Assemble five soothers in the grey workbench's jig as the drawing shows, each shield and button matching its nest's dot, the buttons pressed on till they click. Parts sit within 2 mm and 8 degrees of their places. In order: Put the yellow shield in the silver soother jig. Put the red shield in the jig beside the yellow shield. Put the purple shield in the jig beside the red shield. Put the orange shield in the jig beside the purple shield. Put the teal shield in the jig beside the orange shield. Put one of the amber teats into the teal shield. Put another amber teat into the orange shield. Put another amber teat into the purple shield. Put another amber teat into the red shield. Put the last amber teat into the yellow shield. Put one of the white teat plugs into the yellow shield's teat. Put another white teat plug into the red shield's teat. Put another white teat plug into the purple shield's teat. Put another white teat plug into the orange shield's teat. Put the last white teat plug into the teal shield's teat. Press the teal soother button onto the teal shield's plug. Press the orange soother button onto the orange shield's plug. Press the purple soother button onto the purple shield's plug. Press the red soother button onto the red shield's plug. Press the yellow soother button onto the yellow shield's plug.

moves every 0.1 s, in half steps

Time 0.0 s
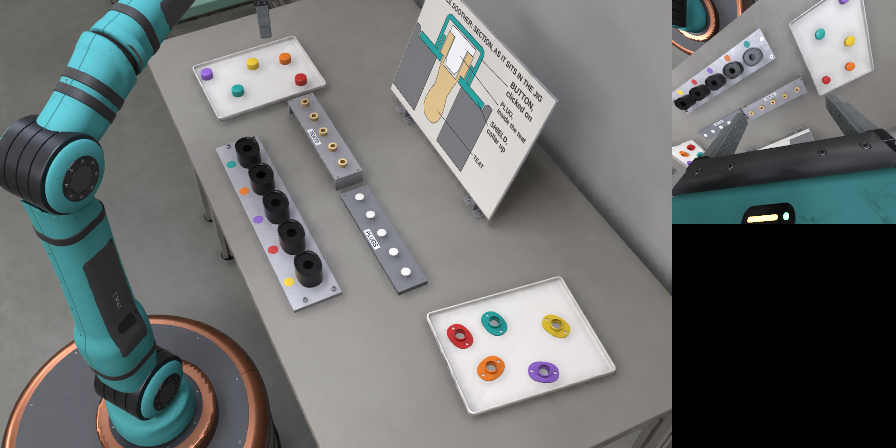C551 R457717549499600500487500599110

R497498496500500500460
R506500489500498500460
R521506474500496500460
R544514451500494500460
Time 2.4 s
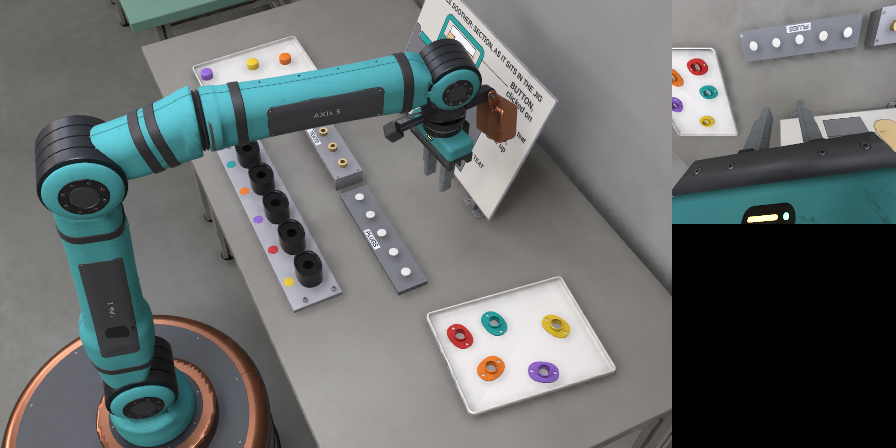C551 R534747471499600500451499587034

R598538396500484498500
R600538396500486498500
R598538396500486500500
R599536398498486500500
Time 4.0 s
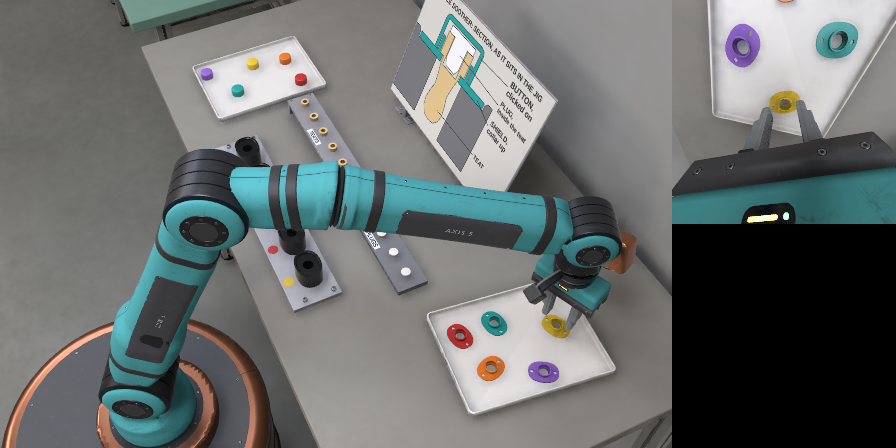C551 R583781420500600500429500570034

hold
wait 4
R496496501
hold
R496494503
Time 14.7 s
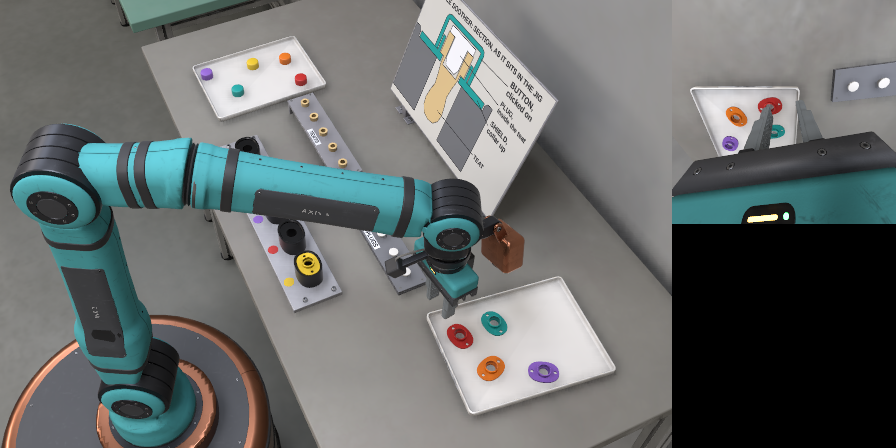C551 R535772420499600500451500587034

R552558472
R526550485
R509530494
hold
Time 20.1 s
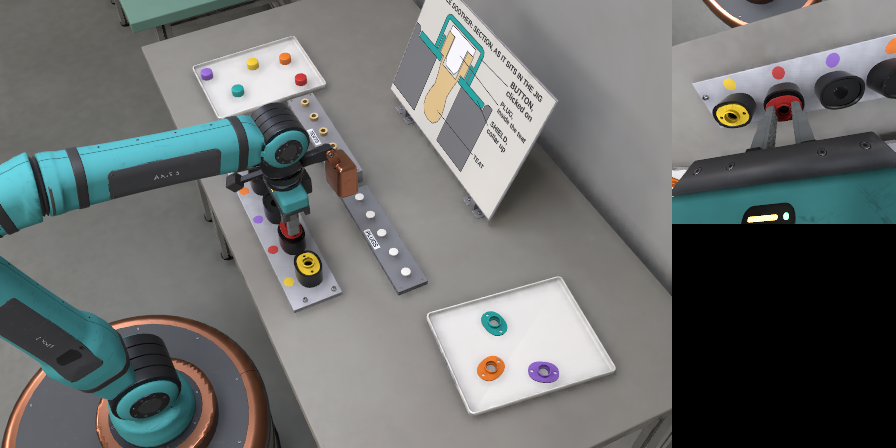C551 R468775469500600500459500591022

R496510499
R496512501
R498512500
R498510500
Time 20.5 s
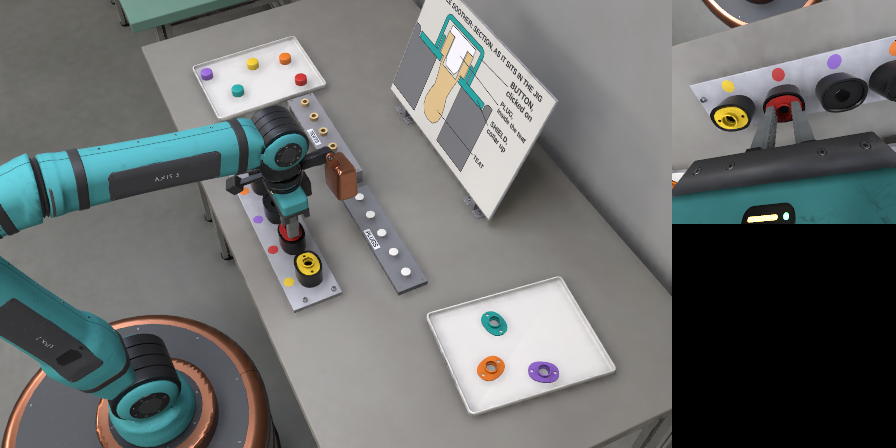C551 R468777469500600500459500591022

R498508500
R498506498
hold
hold
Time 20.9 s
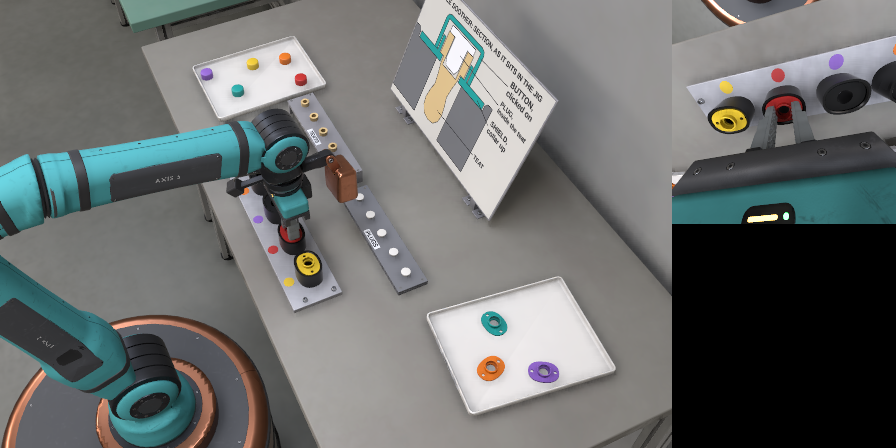C551 R468779469500600500460500591022

hold
R498498500500500500512
hold
hold
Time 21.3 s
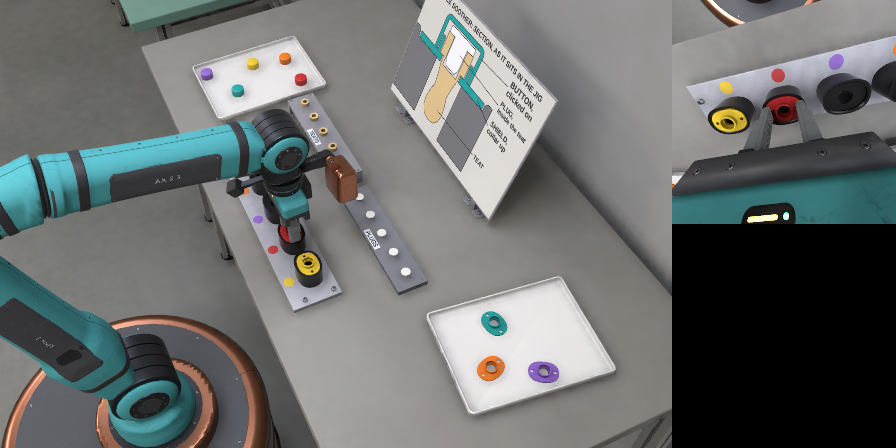C551 R468779469500600500460500591034

hold
R500488498
R501466496500498500500
R519448484500490500500
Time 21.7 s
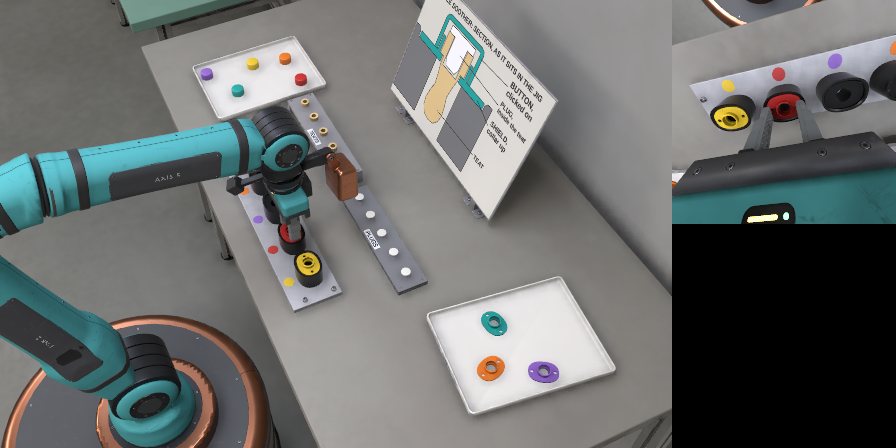C551 R468776469500600500459500591034

R551440466500482500500
R583450446500476500500
R607466429498470500500
R617482421498468500500
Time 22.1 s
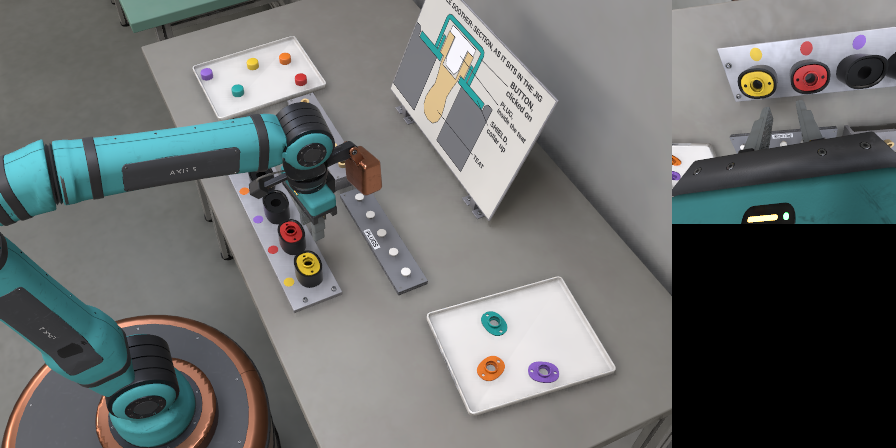C551 R481769461500600500447500585034

R622492416498466498500
R624496415500466498500
R624498413500468498500
R626498413498468498500
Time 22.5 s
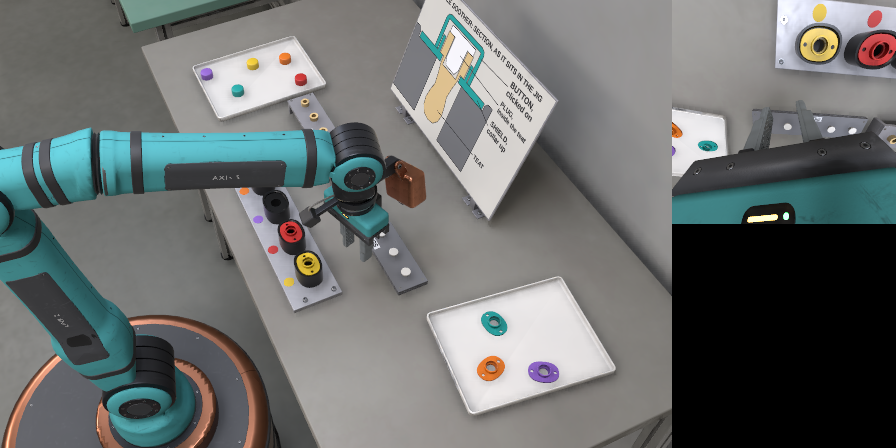C551 R501768447500600501432499574034

R626500413498468498500
R626500415498466500500
R626500415498466500500
R626498415498466500500
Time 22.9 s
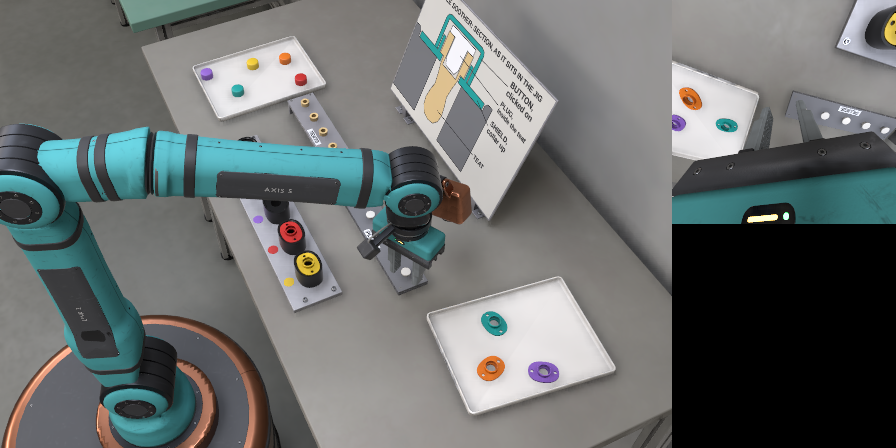C551 R522768434499600500420499560034

R626498415498466498500
R624498415500466498500
R624500415500468498500
R624500415500468498500
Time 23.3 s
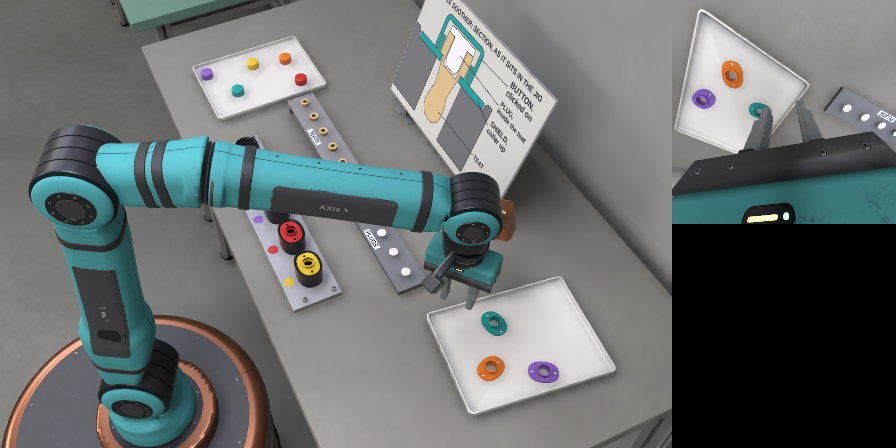C551 R540768422500600500411500546034

R626500415498468498500
R624502415498466500500
R624510415498466500500
R614528424498468500500
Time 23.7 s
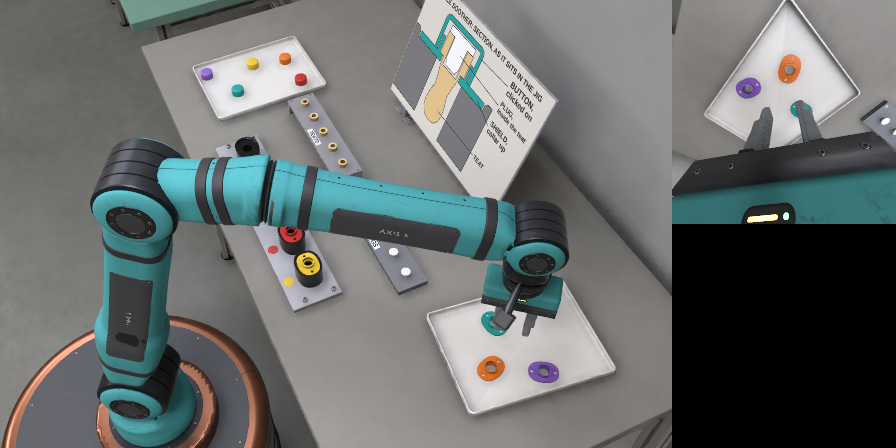C551 R563769407500600500404499526034

R598550435500470498500
R571562454500474498500
R541562472500480498500
R520546488
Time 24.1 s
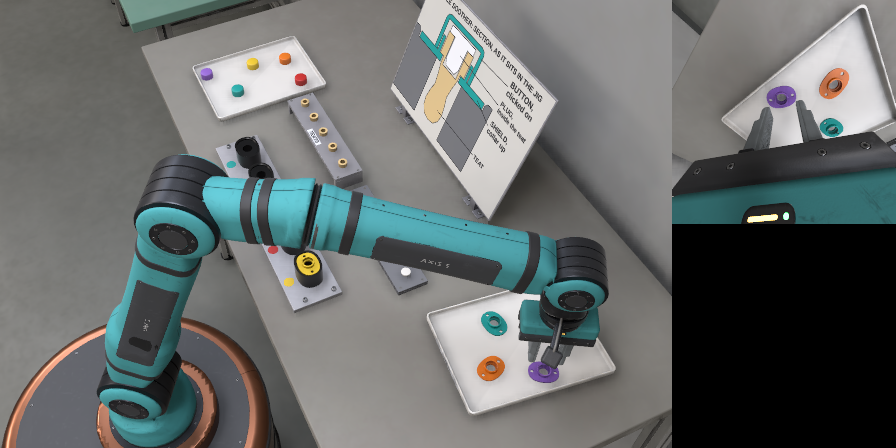C551 R574779399500600500401500513034

R506526497498494498500
R500510500
R498502500500498500500
hold
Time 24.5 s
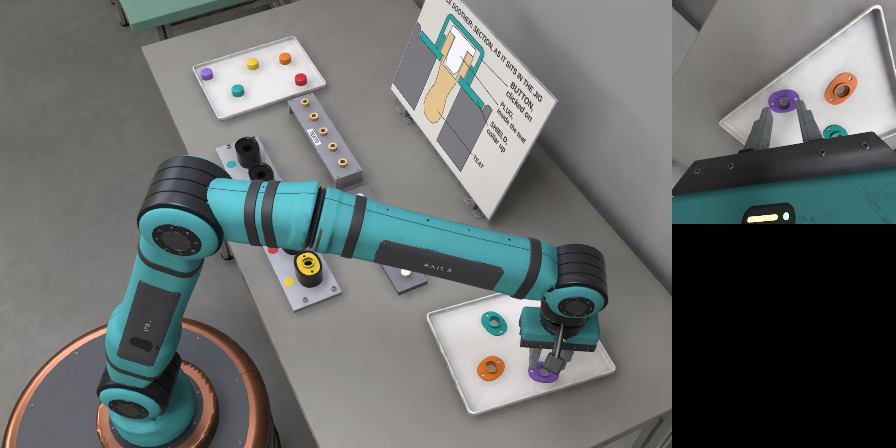C551 R575781399500600500401500511034

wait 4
R496496503
R497496505
hold
hold
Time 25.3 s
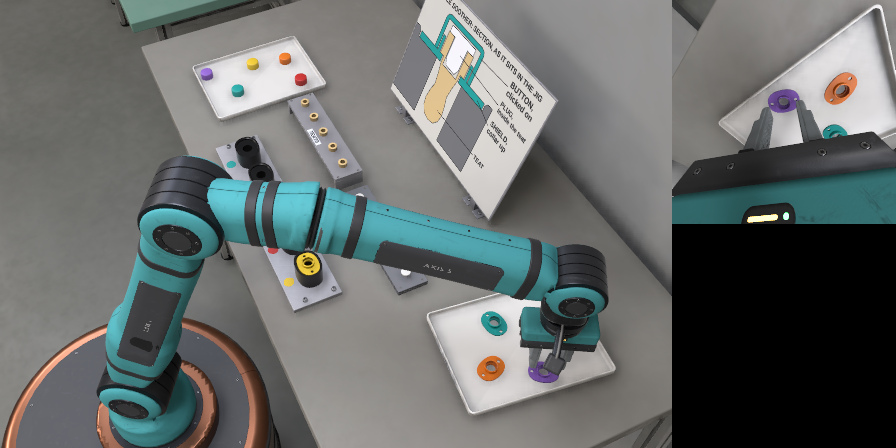C551 R575781399500600500401500511034

hold
R498512502
R500526502500502500500
R500534502
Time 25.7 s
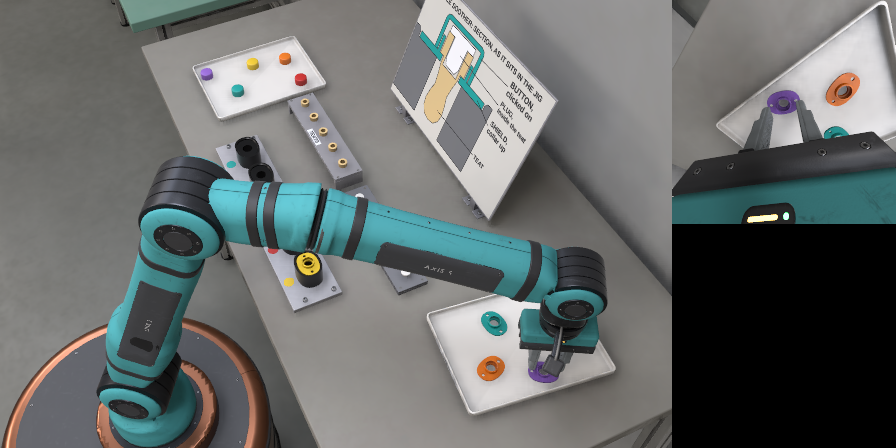C551 R575784399500600500401500511034

R500530502
R498518502
hold
hold
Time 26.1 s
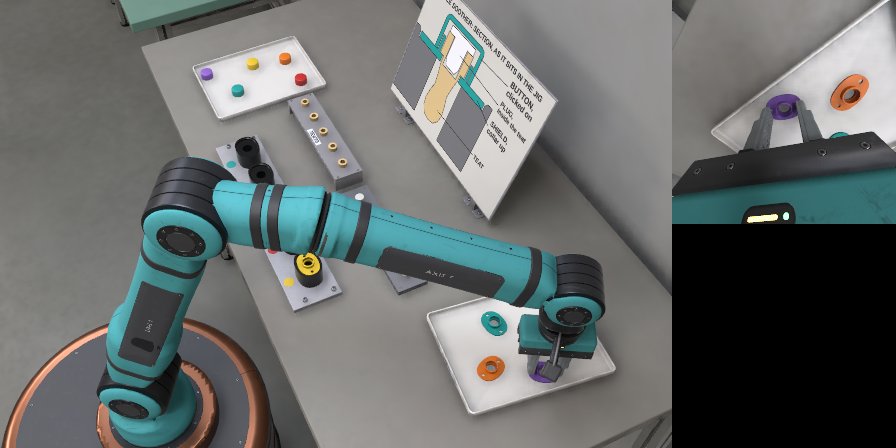C551 R575787399500600500401500512034

hold
R498498500
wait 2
R498498500500500500466
hold
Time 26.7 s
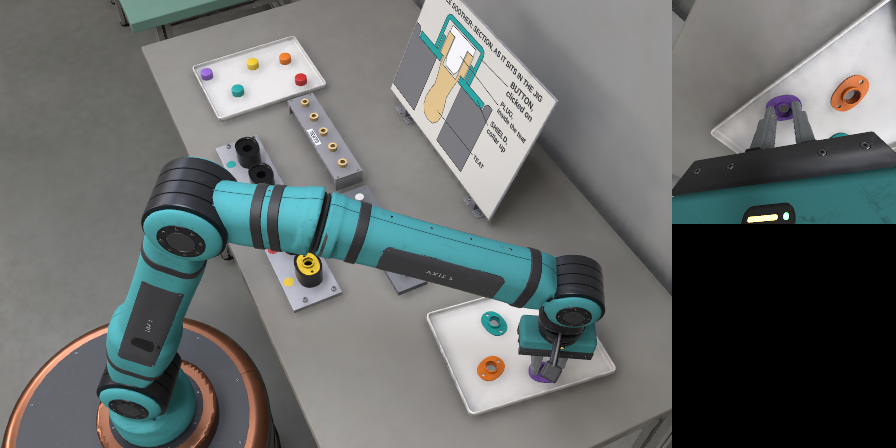C551 R575788399500600500401500512022

hold
hold
R498494502
R498482502
R496464503500502498500
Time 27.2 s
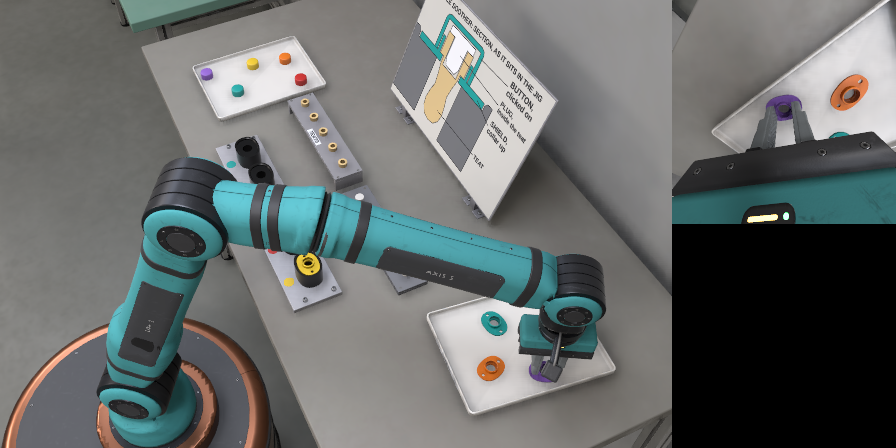C551 R575787399500600500401500512022

R491438506500508498500
R482416512500514498500
R463404529500520500500
R440406548500522500500
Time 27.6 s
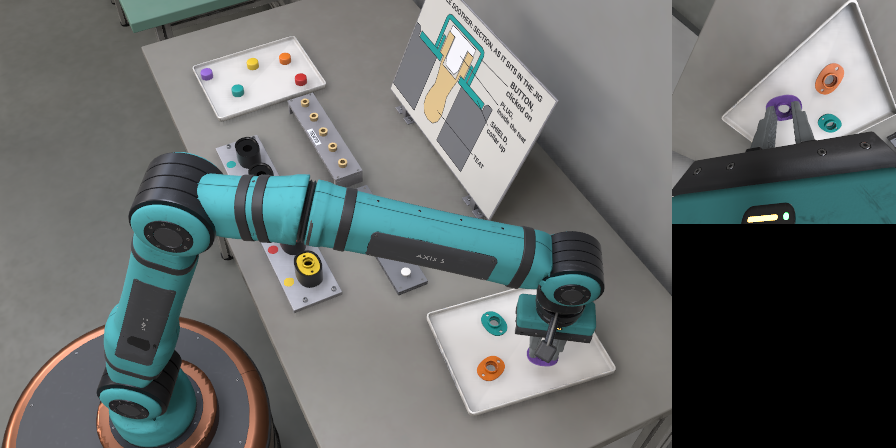C551 R572774402500600500402500519022

R417428567500524500500
R399450578500526500500
R390474584500526500500
R386488587500526500500
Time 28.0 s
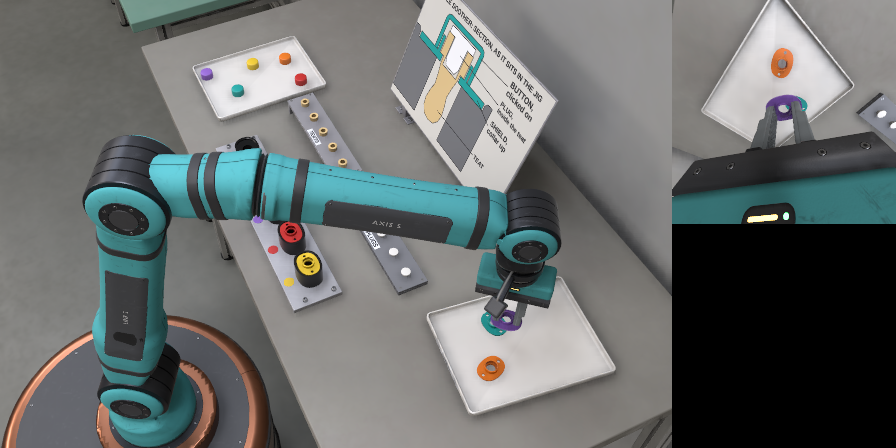C551 R556767414501600500406501533022

R386494587500526500500
R385496589500528502500
R385498589502528502500
R384498587502528502500
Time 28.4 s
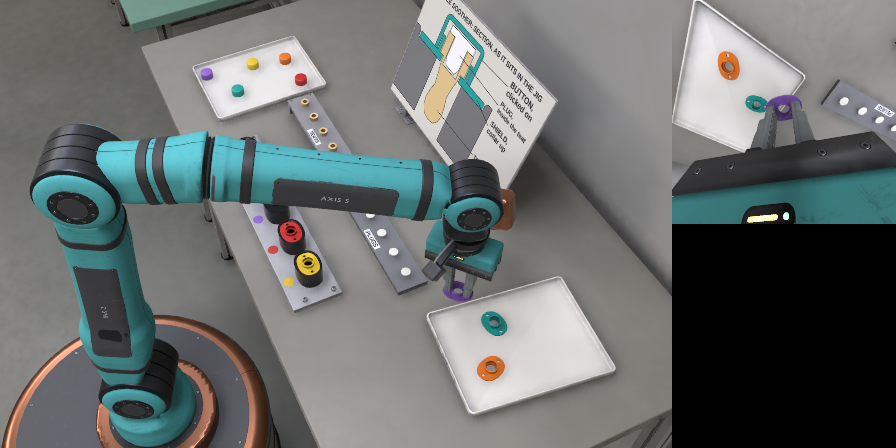C551 R538766428500600499412500547022

R384498587502526500500
R384498587500526500500
R386498587500526500500
R386498587502526500500
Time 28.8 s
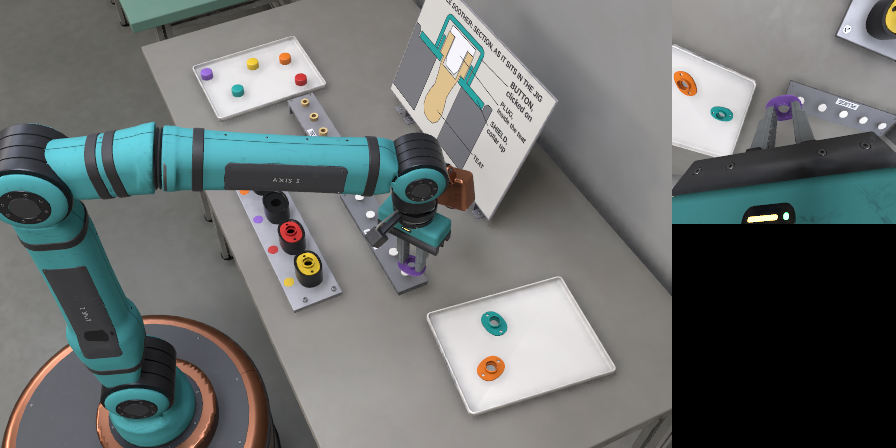C551 R520766442500600499420501560022

R386498587502526500500
R384496587502526500500
R385498589502526502500
R384498587502526502500
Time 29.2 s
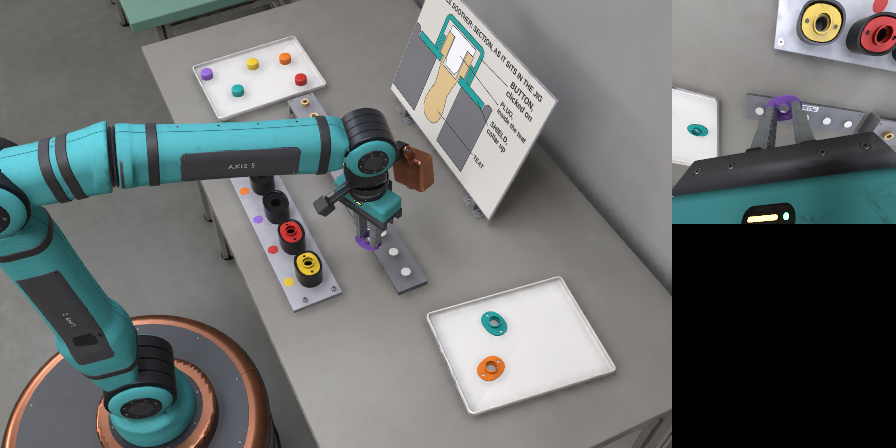C551 R502766456500600499429501571022

R386498587502526502500
R386496587502528500500
R386498587502528500500
R386498587502526500500
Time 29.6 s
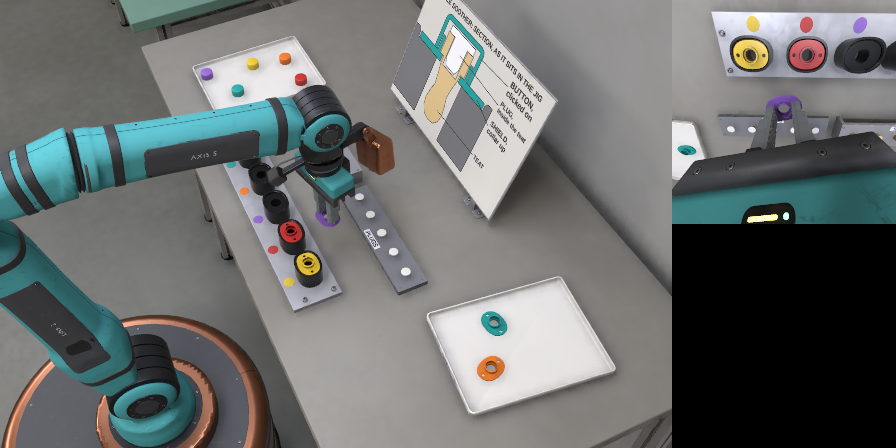C551 R483766470501600499441501581022

R386502587502526502500
R388506586502526502500
R397520579502524502500
R411532568502522502500
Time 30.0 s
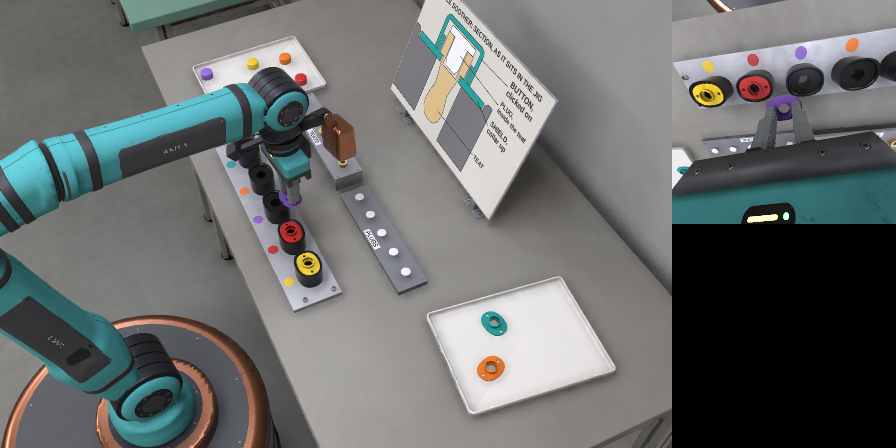C551 R466768483501600499453501588022

R436540549502518502500
R461540530502514502500
R480530514
R493516505500504500500
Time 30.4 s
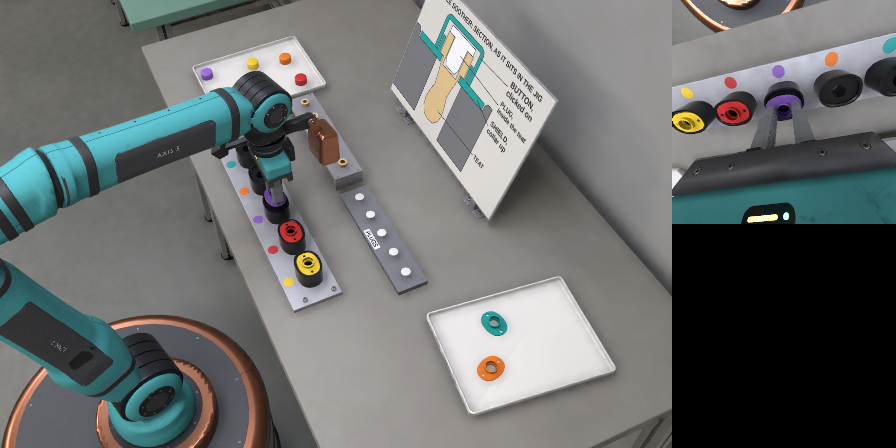C551 R460774488500600500460500591022

hold
hold
R498498500
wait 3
R498498498
hold
hold
R498502498
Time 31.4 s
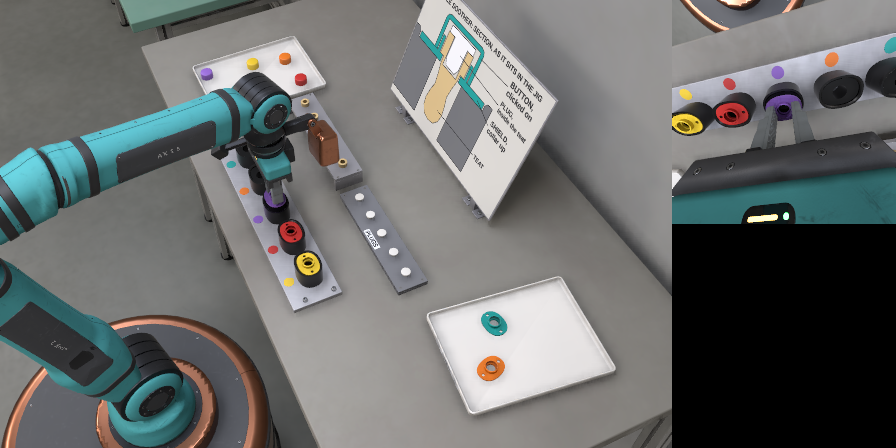C551 R460775488500600500460500592022

R498506498
R497510496
R498512498
R498512498
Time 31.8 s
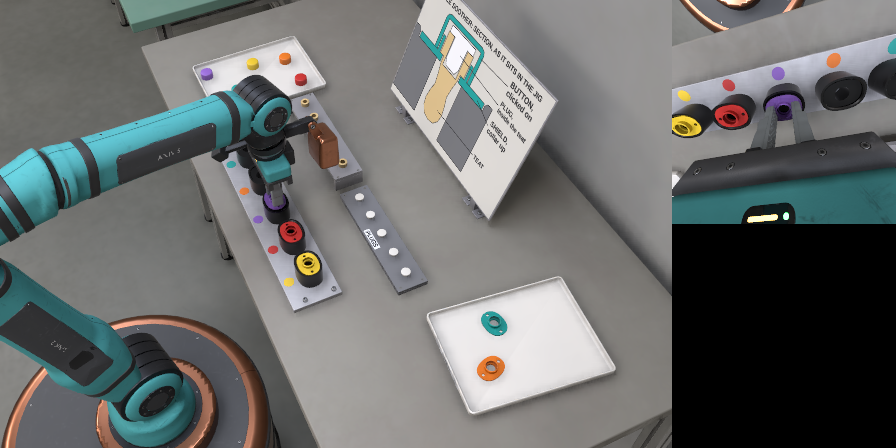C551 R460777488500600500460500592022

R498510500
R498508498
hold
R498502498
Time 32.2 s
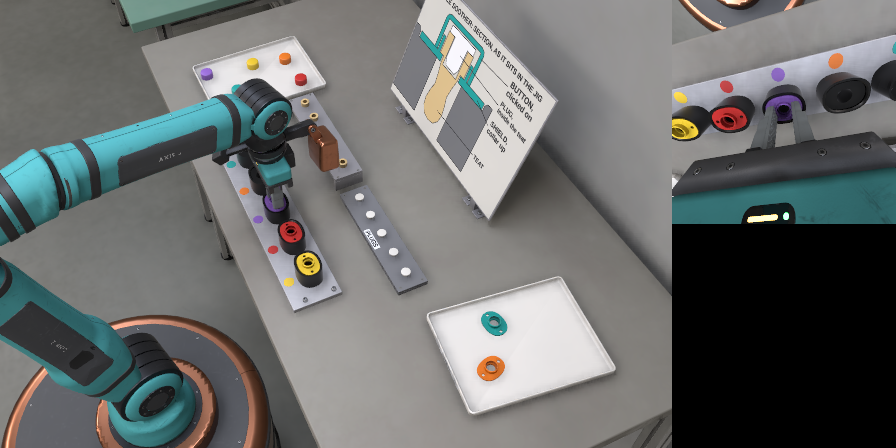C551 R460778488500600500460500592022

hold
hold
R498500500500500500512
hold
hold
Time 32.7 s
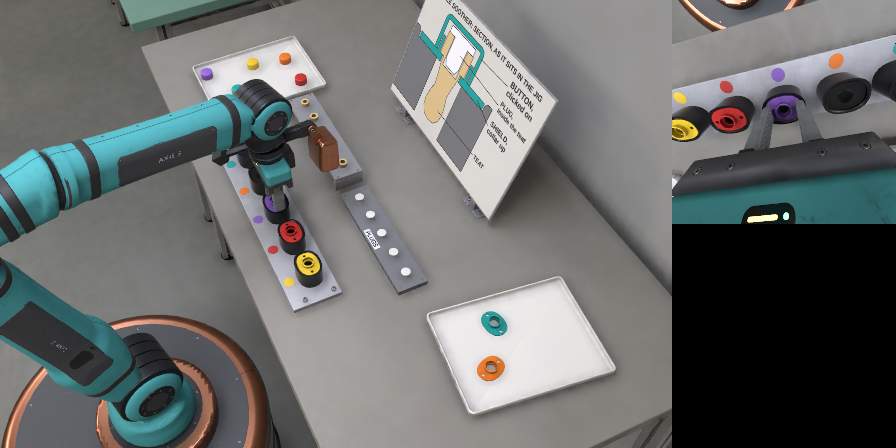C551 R460779488500600500460500592034

hold
R500488498500502500500
R501468496500504500500
R515450483500510500500
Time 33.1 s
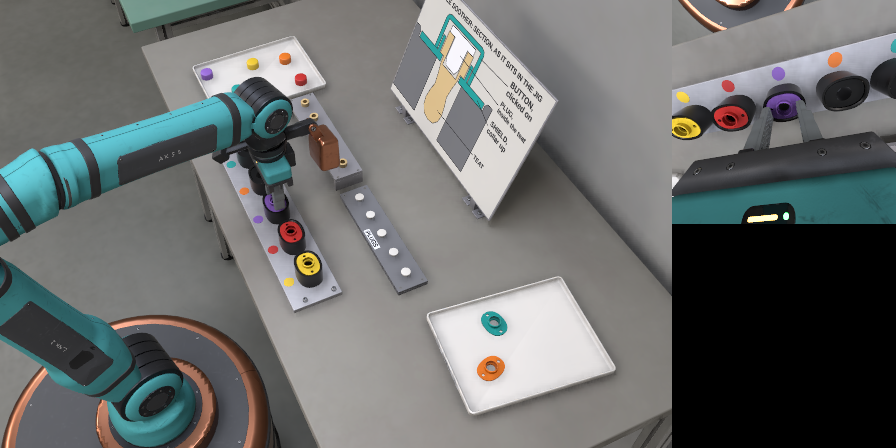C551 R460776488500600500461500592034

R541442458500520500500
R569448434500530500500
R590464414500536500500
R602480403500538498500
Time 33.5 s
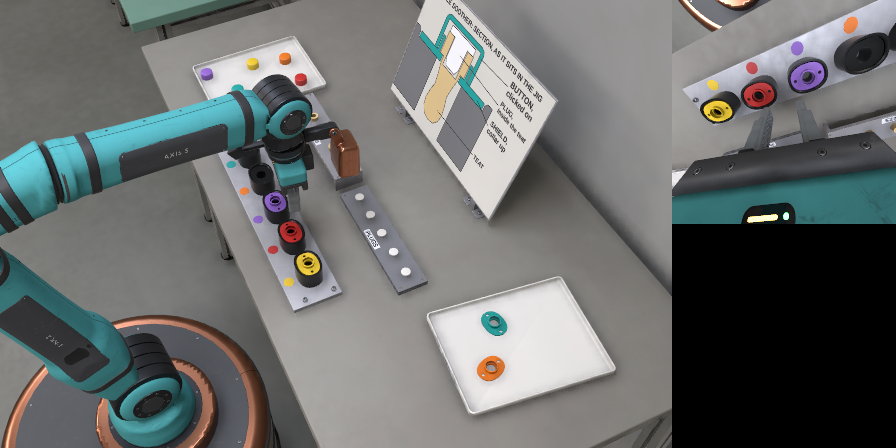C551 R471769478499600500476499597034

R607492396500540498500
R608496394498540498500
R610498394498540498500
R610498394498540498500
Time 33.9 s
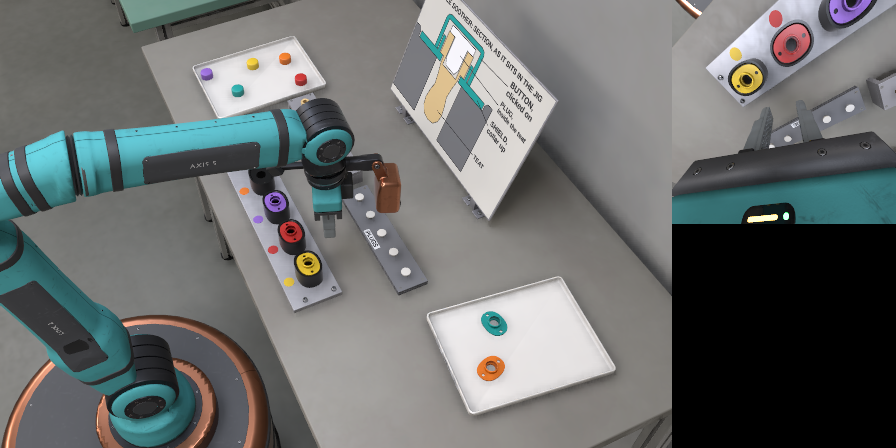C551 R488768461500600501498499600034

R610498394498540498500
R610498394498540498500
R610500394498540498500
R610500394498540498500
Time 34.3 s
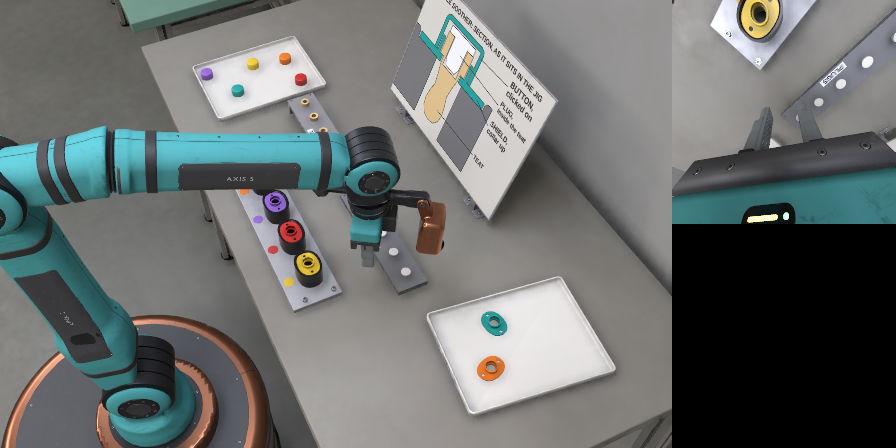C551 R506768445500600500520500598034

R611500396498540498500
R611500396498540498500
R611498396500540500500
R610498394500540500500
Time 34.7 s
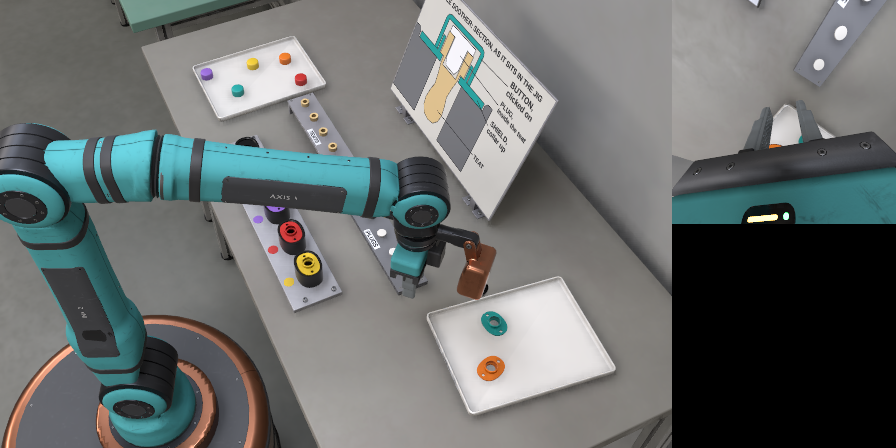C551 R524768428500600501541500591034

R612498393500540498500
R610504394498540498500
R611510396498540498500
R602526403498540500500
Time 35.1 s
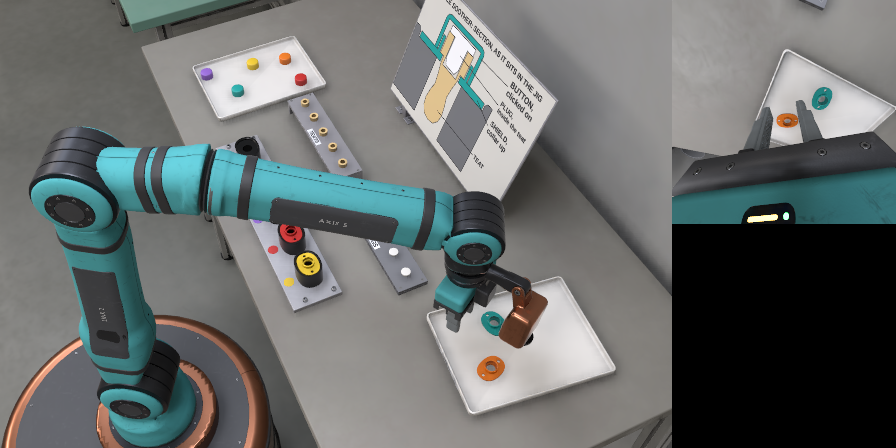C551 R542769411500600500560500580034

R588548418498536500500
R566564439498532498500
R542566462500526498500
R521552482500518498500
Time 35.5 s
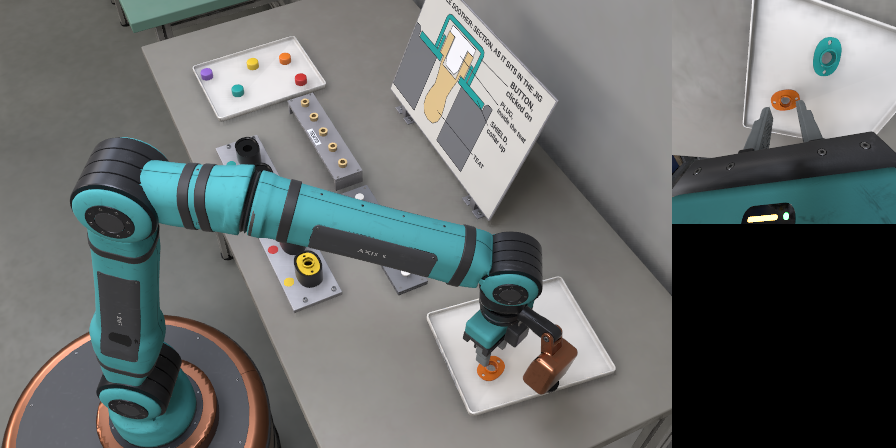C551 R552779402500600500573500568034

R507530493
hold
hold
hold
hold
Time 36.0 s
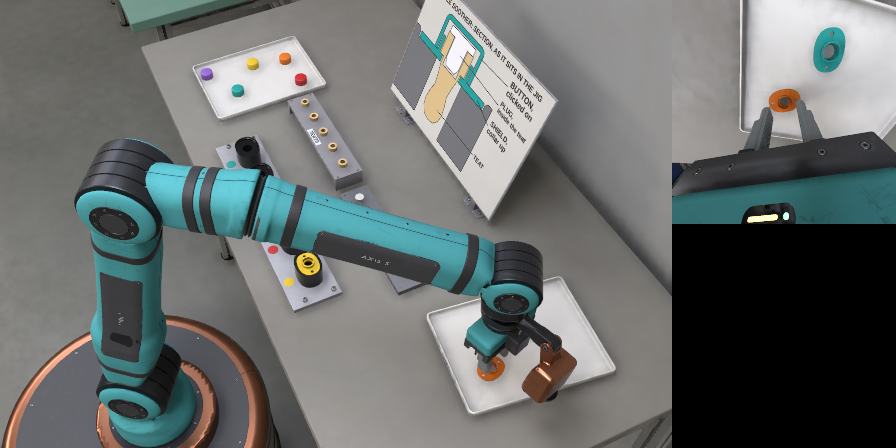C551 R553781401500600500575500566034

hold
hold
R498498502
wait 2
R498512502
R498526502
R498534502
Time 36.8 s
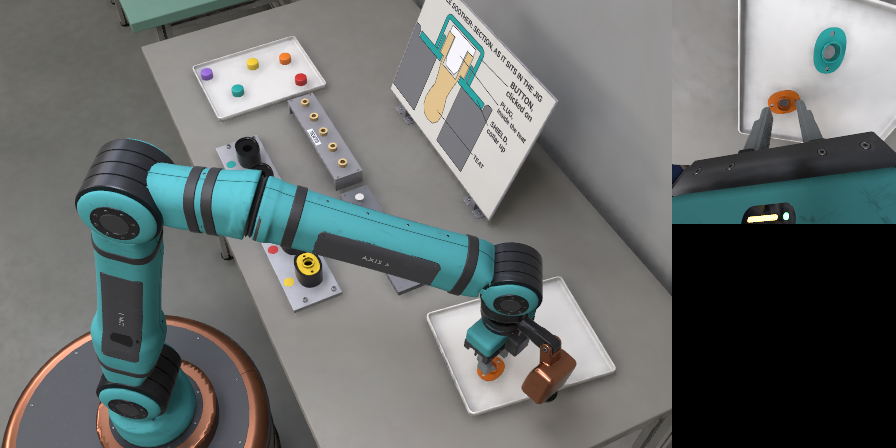C551 R553783401500600500575500566034

R498530502
R498520502
hold
R498502500
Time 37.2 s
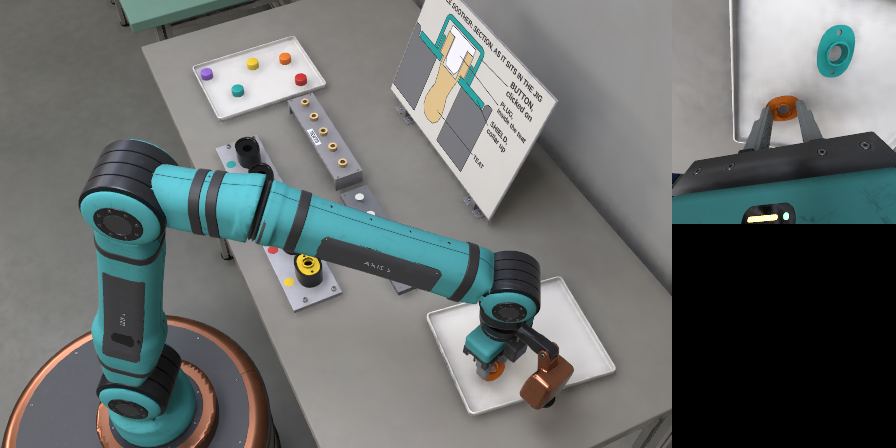C551 R553788401500600500575500566034

hold
hold
R498498502500500500466
hold
hold
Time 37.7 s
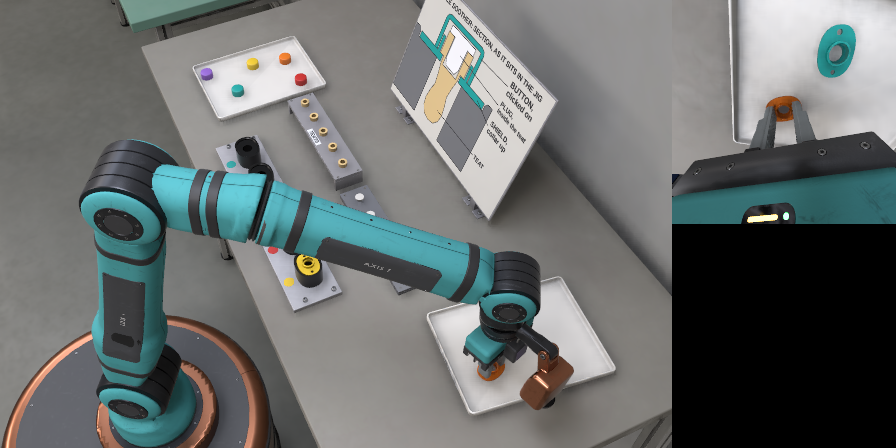C551 R553788401500600500575500566022

hold
R498488500
R498474500
R494450503500494500500
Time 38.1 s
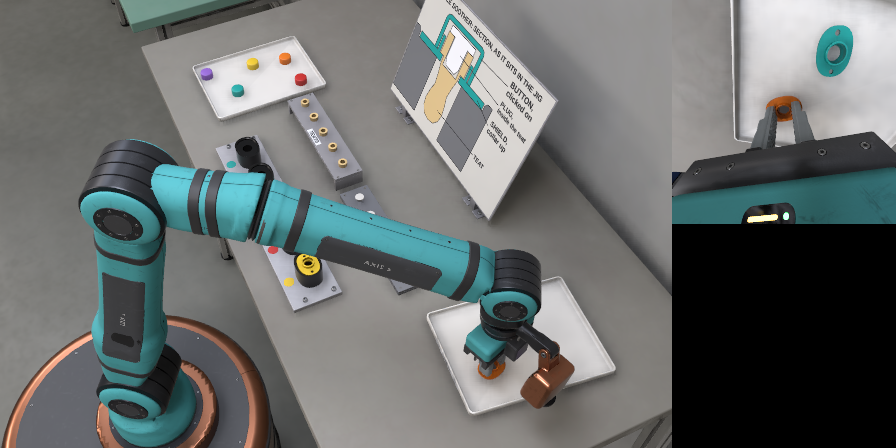C551 R553786401500600500575500566022

R489426508500488500500
R476408523500480500500
R456404545500474500500
R435416567500470500500
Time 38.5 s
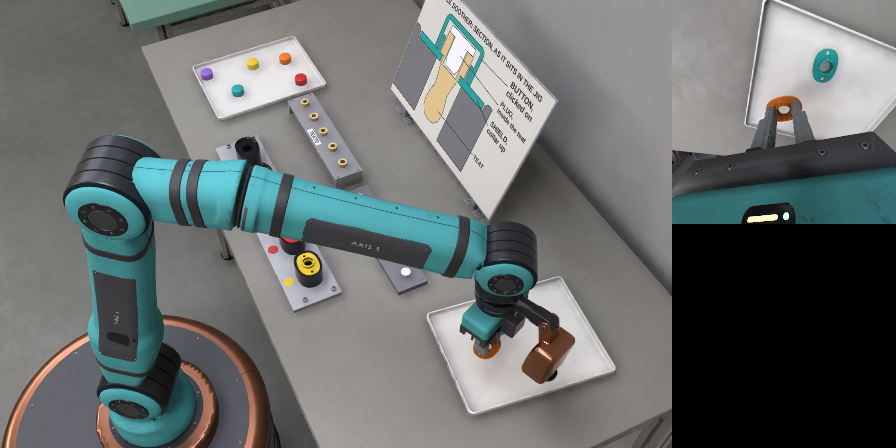C551 R549772405500600500568500574022

R417440587500468500500
R406464597500468500500
R401484602500468500500
R399492603500468500500
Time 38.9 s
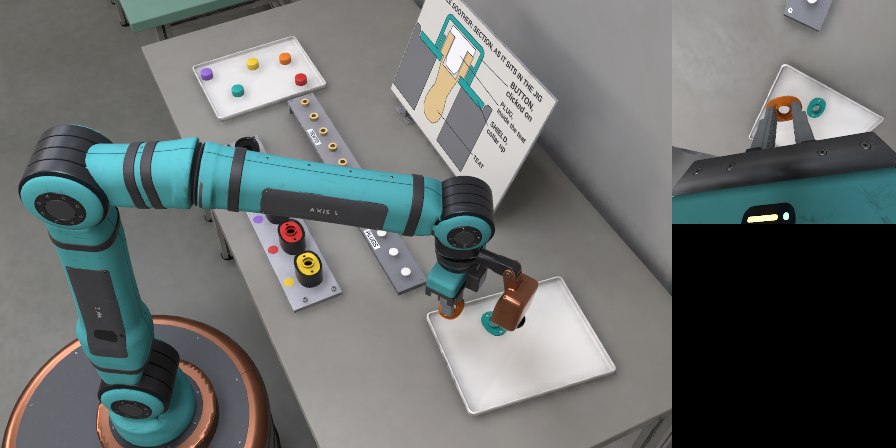C551 R535767421500600499553500585022

R397496603500468500500
R397498603500468502500
R398498605500468502500
R398500605502468502500
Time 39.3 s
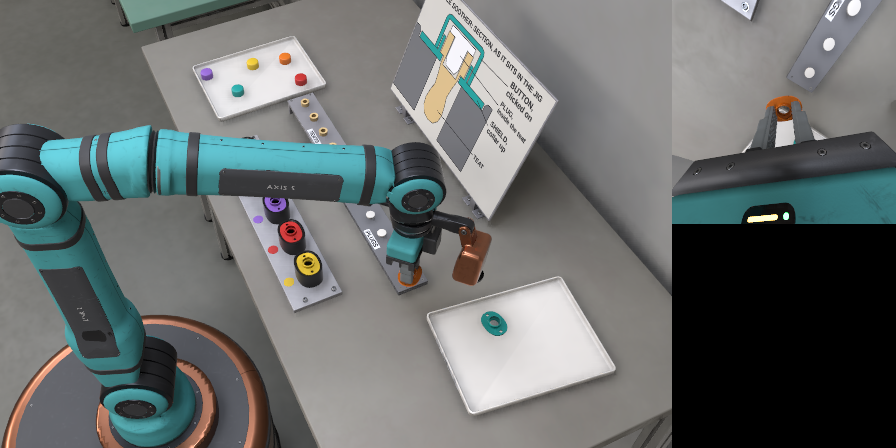C551 R519766437500600499537501593022

R398500605502468500500
R397498603502468500500
R397498603502468500500
R397498603500468502500
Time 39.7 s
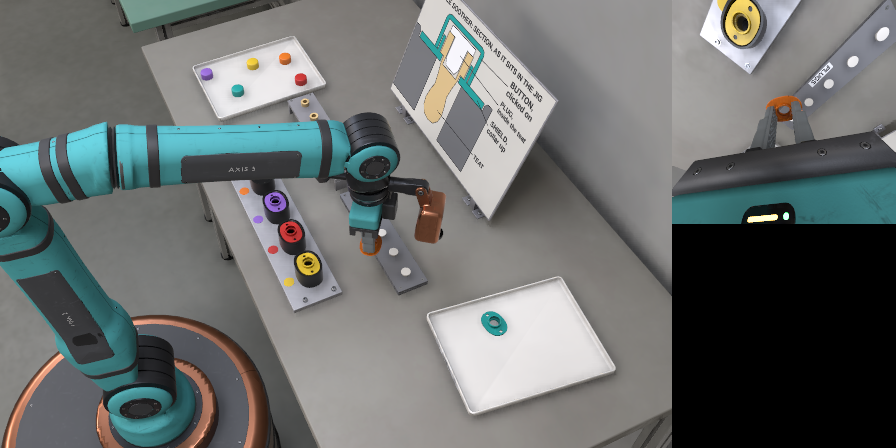C551 R505767452501600499522501598022

R397498603500466502500
R397500603502466502500
R397500603502468502500
R398498605502468502500
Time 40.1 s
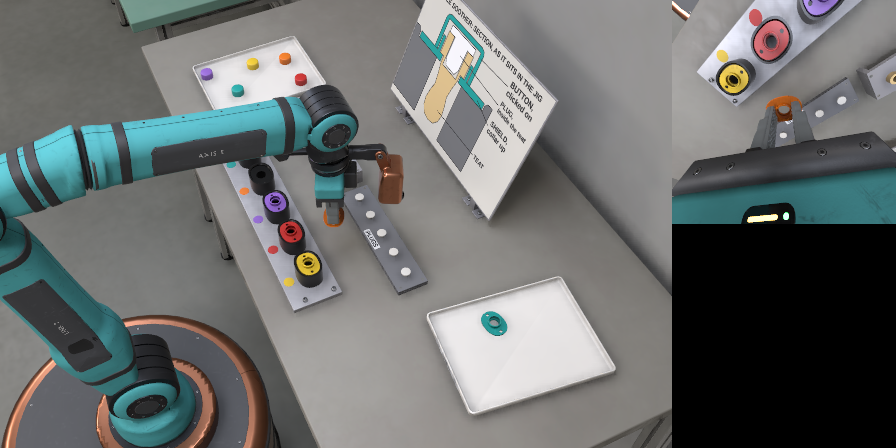C551 R488767469500600499504501600022

R400498604502468502500
R400498604502468502500
R398498605502468502500
R397500603502468502500
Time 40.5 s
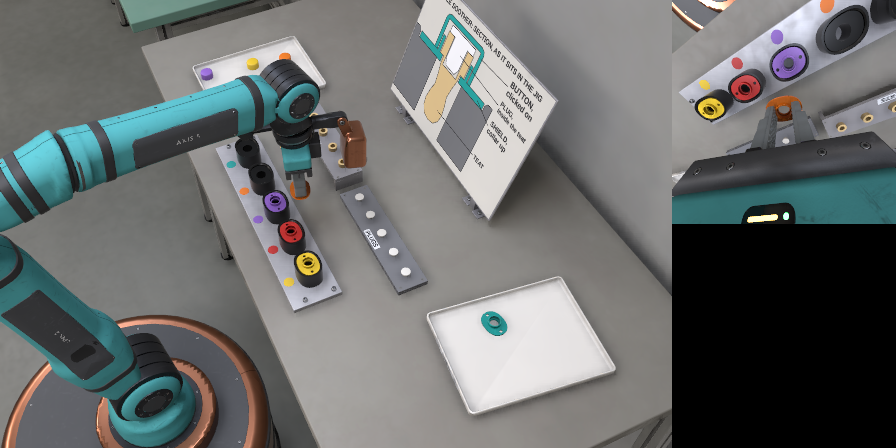C551 R472767485500600499486501599022

R397504603502468502500
R402514598502468502500
R413528590502472502500
R432538570502476502500
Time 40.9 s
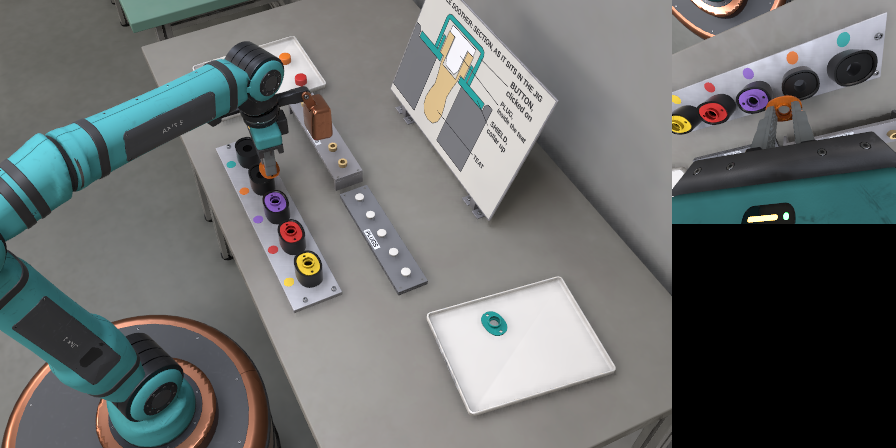C551 R455769502500600499467501594022

R454544547500482502500
R474538525500488500500
R488524512
R495510505502496500500
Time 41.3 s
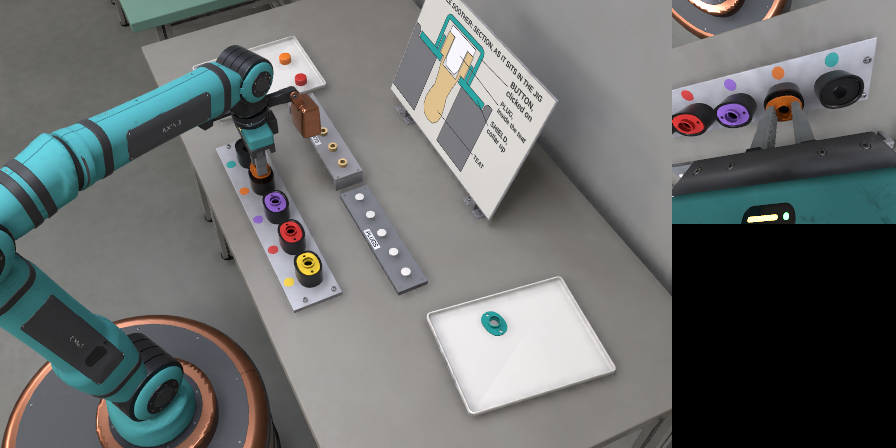C551 R451775507500600499460501592022

R498502500
hold
hold
R498500498
R498504498
